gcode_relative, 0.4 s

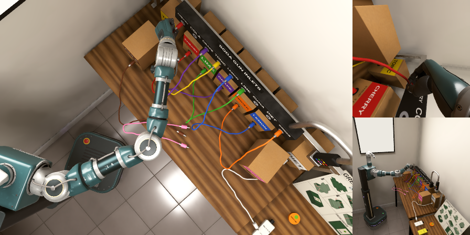R 772 -340 277, 63 -34 -70, 48 88 0, 0, tips 13 35 125, 17 50 124, 6 44 72, -10 41 64, -22 40 57. Base. Camera 343 -493 1338, 8 2 -100, 33 -94 1

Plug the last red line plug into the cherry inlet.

G91 G1 X5.5 Y-6.6 Z0.4 A0.0 B-0.1 C0.0 S0.0
M100 (little) -0.4 -0.2 0.9
